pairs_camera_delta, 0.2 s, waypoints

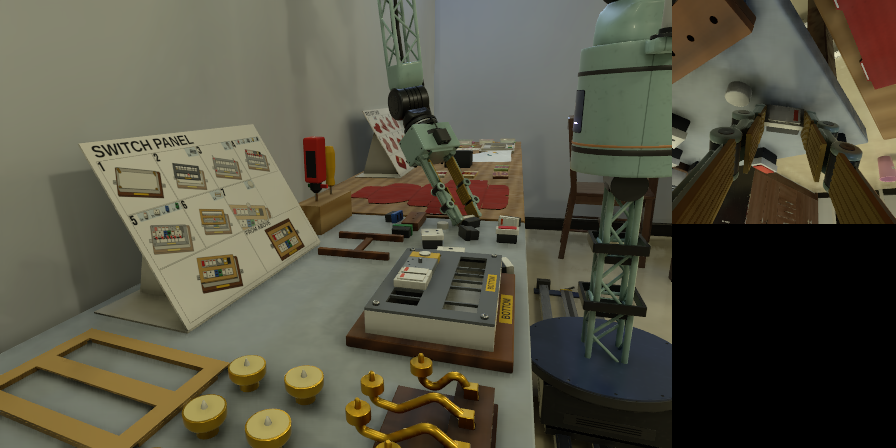R 307 -28 1071, 34 88 -34, 88 -17 44, 44. Base. Camera 304, -5 -96 -26

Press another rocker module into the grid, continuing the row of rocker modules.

position x=-1 y=-6 z=-2 rotation rx=+0.7 ry=-0.6 rz=+0.0 grip=-6 | base forward=+0 left=+0 turn_left=+0.0
